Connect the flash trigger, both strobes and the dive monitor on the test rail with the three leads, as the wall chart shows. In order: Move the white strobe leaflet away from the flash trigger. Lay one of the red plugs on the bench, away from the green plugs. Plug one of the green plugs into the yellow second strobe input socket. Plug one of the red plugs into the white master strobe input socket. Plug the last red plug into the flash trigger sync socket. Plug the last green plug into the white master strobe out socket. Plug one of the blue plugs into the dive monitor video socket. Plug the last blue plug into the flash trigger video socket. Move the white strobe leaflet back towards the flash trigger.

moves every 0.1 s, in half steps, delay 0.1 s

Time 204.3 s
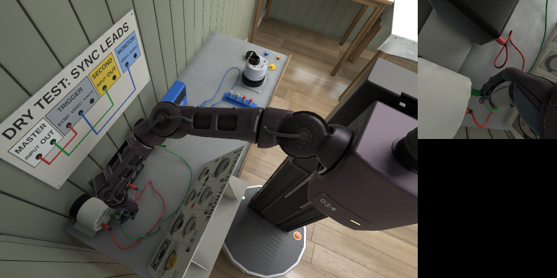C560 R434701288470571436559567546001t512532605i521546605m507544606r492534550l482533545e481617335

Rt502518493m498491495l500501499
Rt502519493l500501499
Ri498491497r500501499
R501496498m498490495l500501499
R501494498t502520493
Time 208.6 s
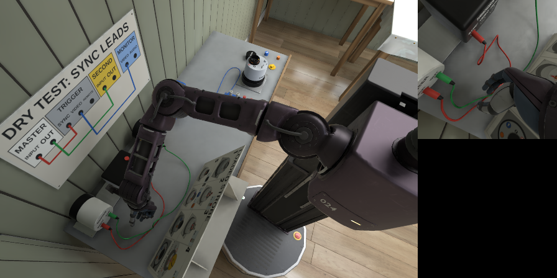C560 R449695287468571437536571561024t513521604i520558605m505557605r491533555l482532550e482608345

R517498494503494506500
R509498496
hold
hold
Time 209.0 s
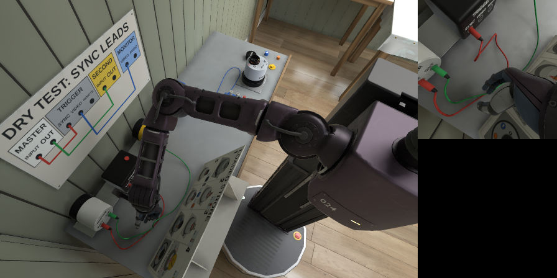C560 R452695286468571437530571564024t513521604i520558605m505557605r491533555l482532550e483608345

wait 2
R502494501e497492496
R502482501e497478496
R503466499e498464499
R503454499e501458503
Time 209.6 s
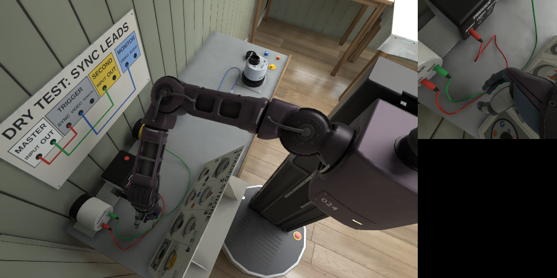C560 R452692286468571437530571564024t513521604i520558605m505557605r491533555l482532550e482606345

R503446499e502454505
R503454499e501458503
R501462498e500464500
R501466498e500466500
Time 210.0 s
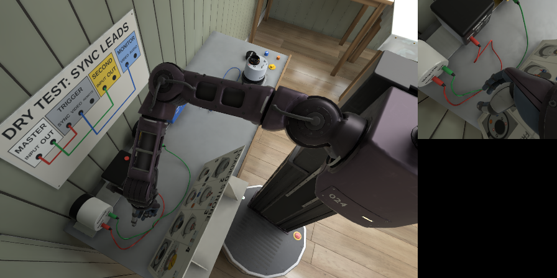C560 R452681286468571437530571564024t513521604i520558605m505557605r491533555l482532550e482595346

R503466499e500466500
R503468499e501466498
R503478499e498472495
hold
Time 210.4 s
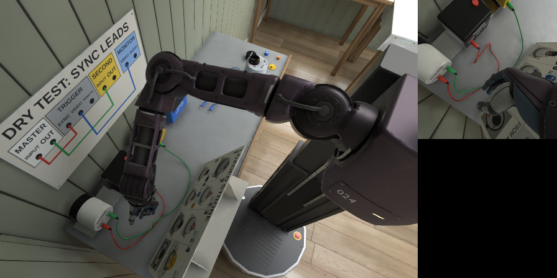C560 R452675286468571437530571564024t513521604i520558605m505557605r491533555l482532550e482589346

hold
hold
hold
hold
B498500500
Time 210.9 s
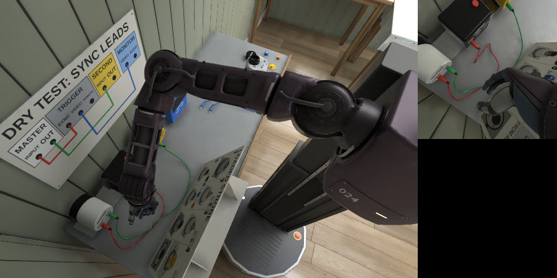C560 R452675286468571437530571564024t513521604i520558605m505557605r491533555l482532550e482587345

B493500500
B486499500
B478499500
B471499500
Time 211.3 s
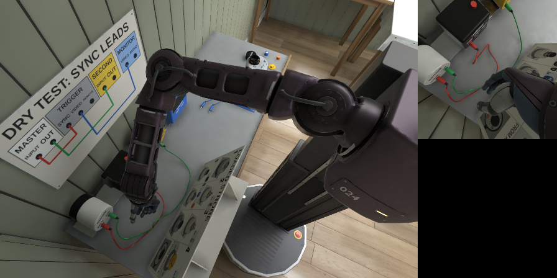C560 R454675288468571437531570564024t513521604i520558605m505557605r491533555l482532550e484587348

B464499500
B459498500
B453498500
B447498500
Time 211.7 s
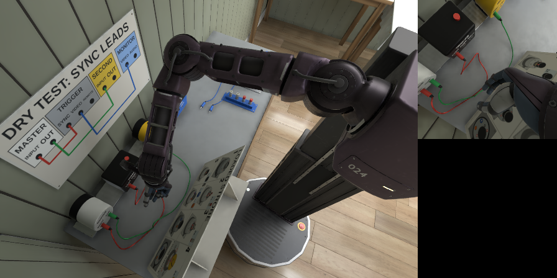C560 R462675301468571437530571564024t513521604i520558605m505557605r491533555l482532550e492587360

B442497500
B439497500
B436497500
B434497500
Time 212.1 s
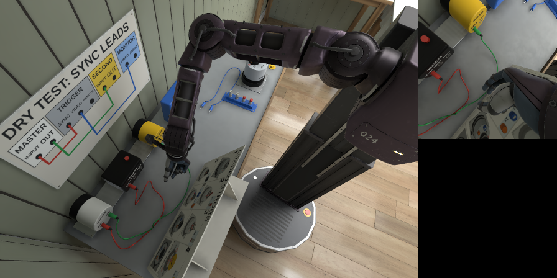C560 R476675322468571437530571564024t513521604i520558605m505557605r491533555l482532550e506587381

B433497500
B431497500
B432497500
B432497500
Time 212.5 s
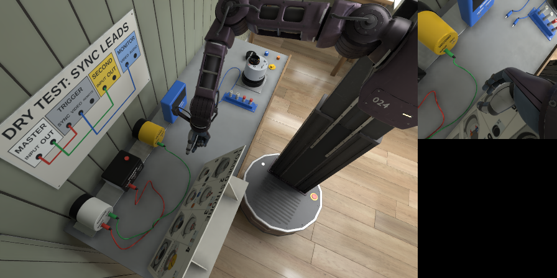C560 R493675347468571437530571564024t513521604i520558605m505557605r491533555l482532550e522587406

B434498500
B437498501
B441497501
B444497500
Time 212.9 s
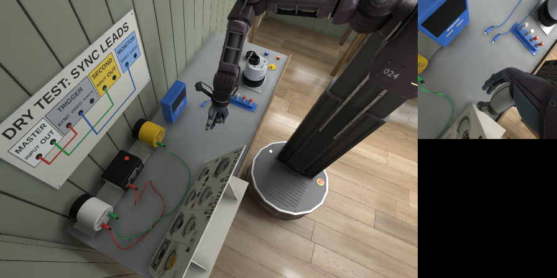C560 R511675374468571437530571564024t513521604i520558605m505557605r491533555l482532550e542587436

B448498500
B454498500
B460498500
B466499500
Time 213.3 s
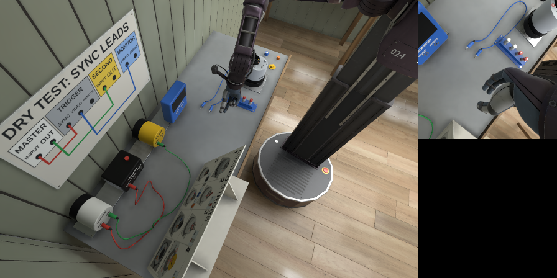C560 R522675391468571437530571564024t513521604i520558605m505557605r491533555l482532550e551587450

B473499500
B480499500
B487499500
hold
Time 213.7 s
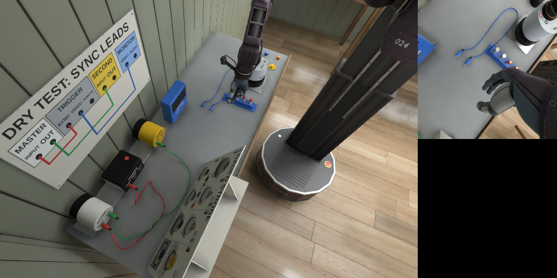C560 R529675401468571437530571564024t513521604i520558605m505557605r491533555l482532550e558587460

hold
hold
hold
hold
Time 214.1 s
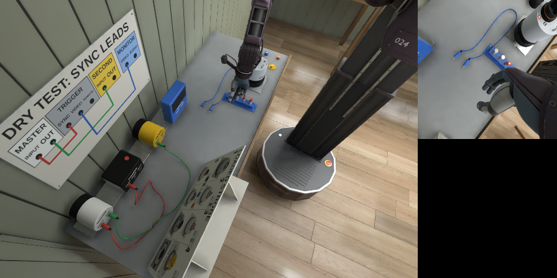C560 R529675402468571437530571564024t513521604i520558605m505557605r491533555l482532550e559587461

hold
R498500504504492502500
R492502507510484503500
R487502511513476505500
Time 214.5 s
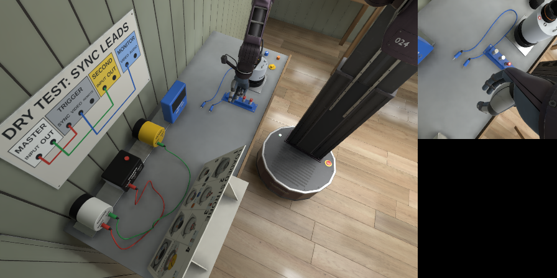C560 R529675403469571437529570565024t513521604i520558605m505557605r491533555l482532550e559587461

R483502514517470507500
R482504515518468508500
R482504515519468506500
R482504515519468506500
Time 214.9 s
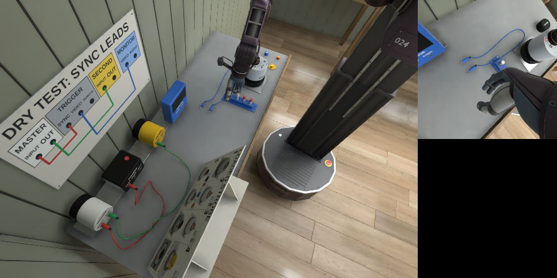C560 R525676406478577440511563577024t513521604i520558605m505557605r491533555l482532550e558588460

R482502515518468508500
R482502515518466508500
R482504515518468508500
R484504516519468506500
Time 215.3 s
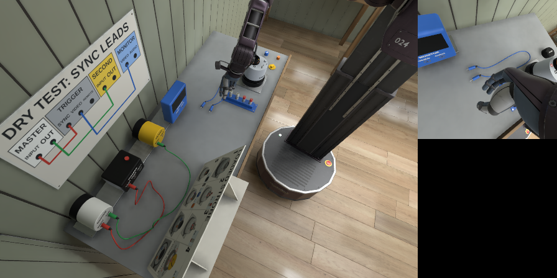C560 R521677409488584447488551585024t513521604i520558605m505557605r491533555l482532550e558589458

R484504516519468506500
R485504515517468507500
R484504516517466507500
R486504517518468508500
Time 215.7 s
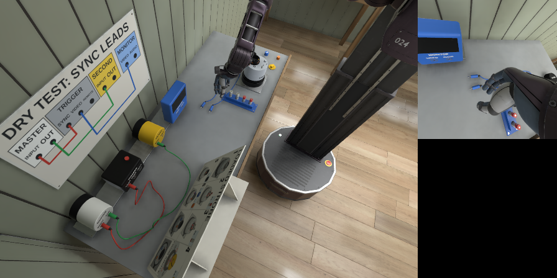C560 R518679413496590457465539585024t513521604i520558605m505557605r491533555l482532550e557590457

R488504518518468508500
R488504518519468506500
R488502518519468506500
R488504518518468508500
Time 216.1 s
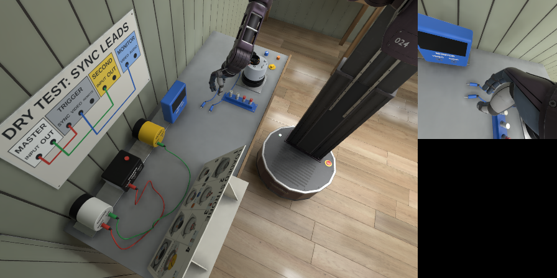C560 R514680418501596471441523577024t513521604i520558605m505557605r491533555l482532550e557590457

R488504521517468507500
R488504521517468507500
R489504519518468508500
R489506519519468506500
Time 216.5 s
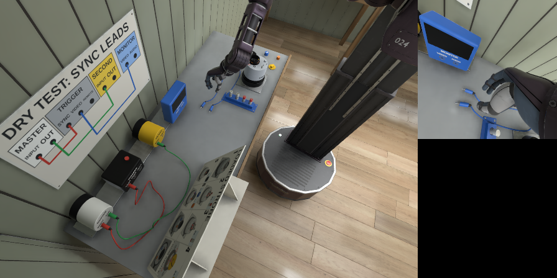C560 R511681423501599484423511562024t513521604i520558605m505557605r491533555l482532550e558591457

R488510518518470505500
R486522517513478505500
R486534517507486504500
R488540514504492502500
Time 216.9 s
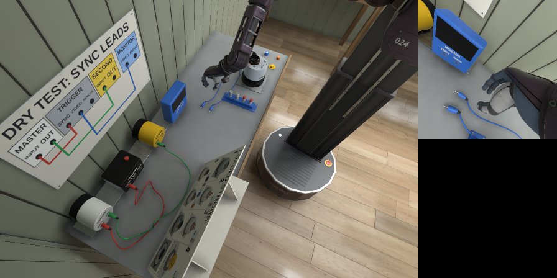C560 R508684427499600495412502548024t513521604i520558605m505557605r491533555l482532550e558592457

R489536512
R493526508e497514480
R498514504
R500504500
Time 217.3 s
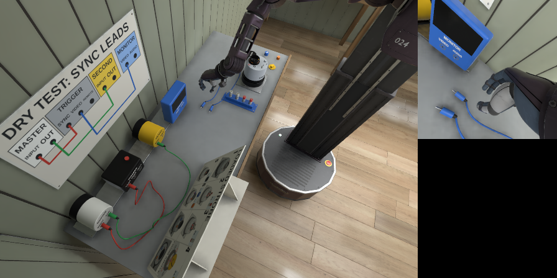C560 R506692430499600497411500545024t513521604i520558605m505557605r491533555l482532550e558596453

hold
hold
hold
hold
R499514490500502500500
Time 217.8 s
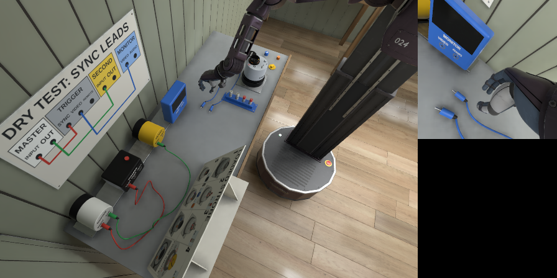C560 R505693430499600497411500545024t513521604i520558605m505557605r491533555l482532550e558597452

R494530481500504500500
R489544474500504500500
R489548471500504500500
R491544475
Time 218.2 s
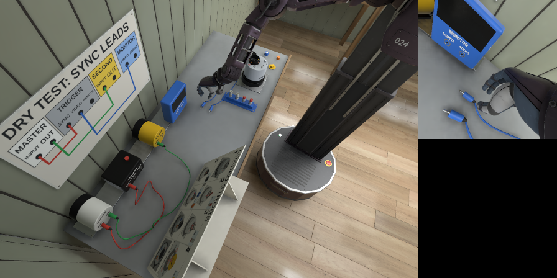C560 R503700426499600496412501547024t513521604i520558605m505557605r491533555l482532550e558602446

R495534484501502503500
R499524493501502503500
R500518496
R501516498
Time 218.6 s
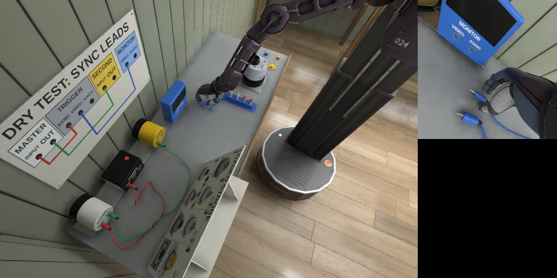C560 R502707423498600497413500549024t513521604i520558605m505557605r491533555l482532550e560611437

R503514499
hold
R502500501
Rt500505499i500499500m500498500
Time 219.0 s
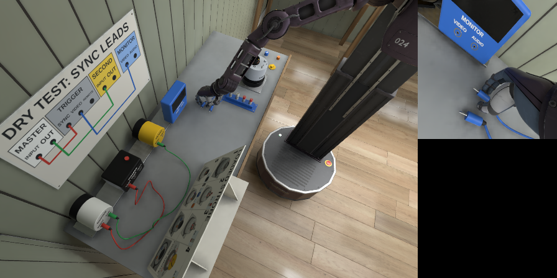C560 R502709423498600497413500549024t513521604i520558605m505557605r491533555l482532550e562614435

Rt501512497i499496499m500495498r500500498l500501498
Rt502518494i499492498m500492497l501500498
Rt502517494i499492498m500492497r500500497l501500498
Rt501512496i500493498m500494498l501501498
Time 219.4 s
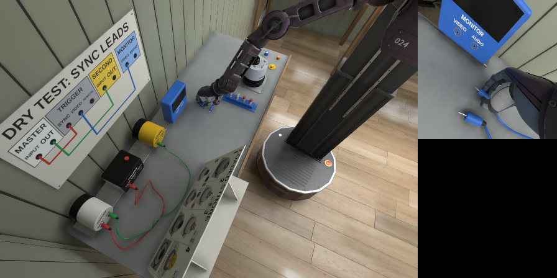C560 R502710423498600497413500549009t514531601i519554604m505553603r491533554l482533548e562614435

Rm499493498r500500498l501500498
Rr500500498l500500498
Rt500512496i499492498m499492497r500500498l500500498
Rr500500498
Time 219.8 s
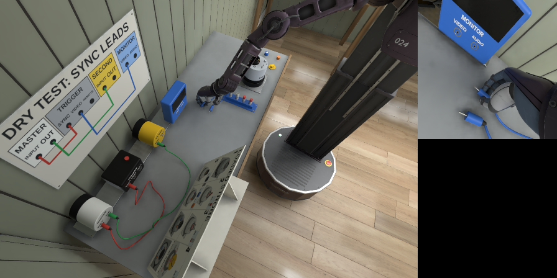C560 R502710423498600497413500549008t514532602i520553604m505552604r491533551l482533546e562614435

Rr500501498l500501498
R503498499t501514495i499492498m500492497r500501498
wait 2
Rm500491497r500501499l500501499
hold
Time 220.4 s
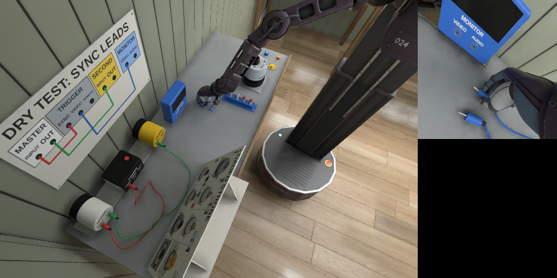C560 R502710423498600497413500549007t514532603i520552605m505551604r492535548l482534544e562614435

hold
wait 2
R503490499t501515494i499492497r500501499
R503476499
R502454501
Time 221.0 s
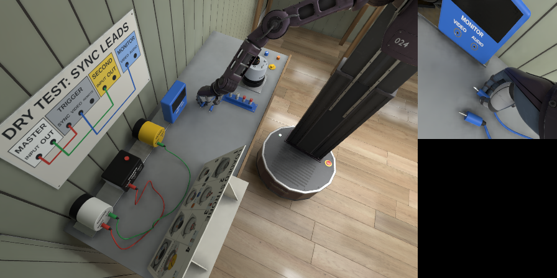C560 R502709423498600497413500548007t514532603i520552605m505551605r492535547l482535543e561613435

R503440499498502499500
R504442493495510497500
R503454486490518497500
R504474480485524494500
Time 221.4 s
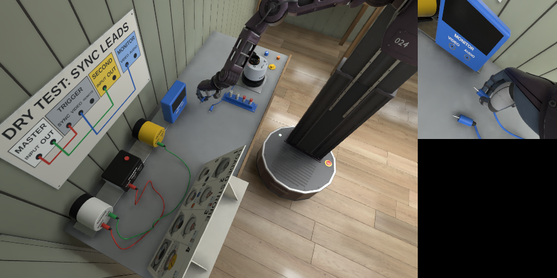C560 R502697422499600494415502553007t514531603i520552604m505551605r492536547l482535543e557602443

R505488478483530493500
R506494473482532495500
R506494473482532495500
R506494476481532494500
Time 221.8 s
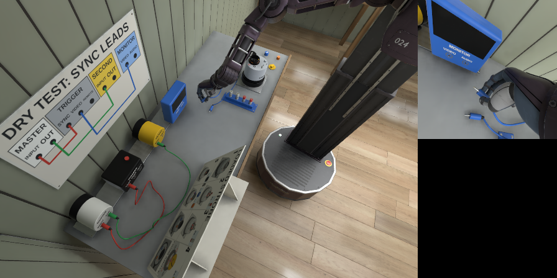C560 R503695416500598482429513569007t514531603i520552604m505551605r492536547l482535543e557602441

R506494476481532494500
R506494476482530495500
R507494474482530495500
R507494474481532494500
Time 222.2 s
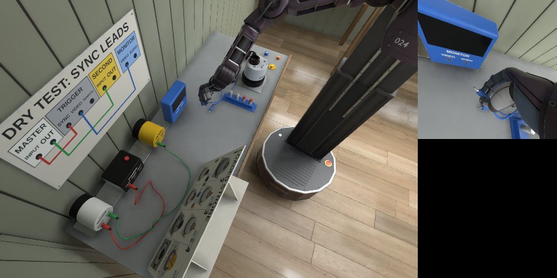C560 R504694412499595470445525580007t514531603i520552604m505551605r492536547l482535543e557603440

R507494474482532492500
R506494476483532493500
R506494476482532495500
R509494475482530495500
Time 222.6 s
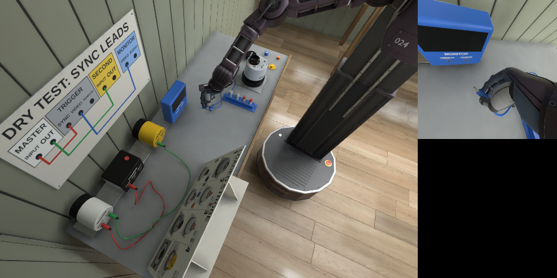C560 R504693406495591458467539586007t514531603i520552604m505551605r492536547l482535543e557603438

R509494475481530494500
R507494474481532494500
R507494474482532495500
R507496479487526495500
